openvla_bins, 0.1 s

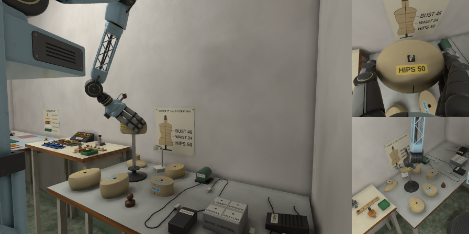R -252 42 1052, 54 67 51, 65 5 -76, 152, tips 0 -96 174, 30 88 179, 0 95 176, -30 90 178. Camera 415, 0 -100 -6

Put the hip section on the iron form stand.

128 145 129 128 128 128 255 128 128 128 128 128 128 128 128 128 128 128 128
